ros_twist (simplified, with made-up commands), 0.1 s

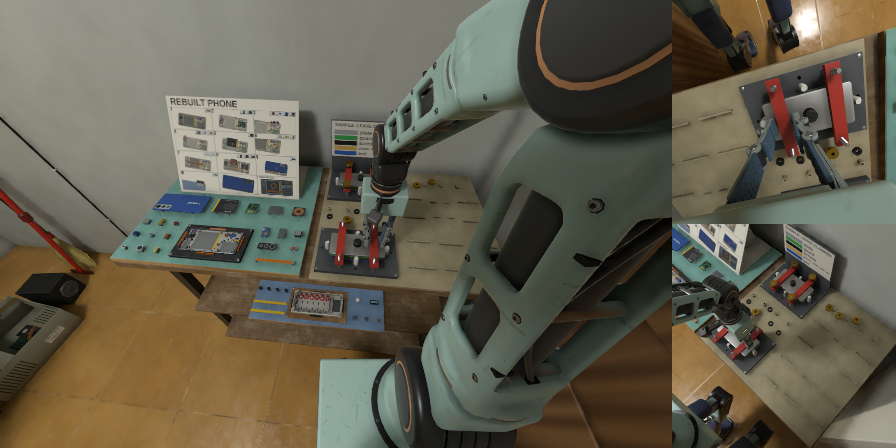R 382 31 57, 0 0 -100, 10 99 0, 28. Base. Head 0 49. Camera -2 135 559, 66 0 -75, 0 -100 0

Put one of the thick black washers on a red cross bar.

twist: {linear: {x: 0.059, y: -0.029, z: 0.108}, angular: {x: 0.00, y: 0.00, z: 0.00}}
gripper: {position: 0.028}
cmd_vel: {linear: {x: 0.000, y: 0.000}, angular: {z: 0.00}}
head: {pan: 0.00, tilt: 0.00}
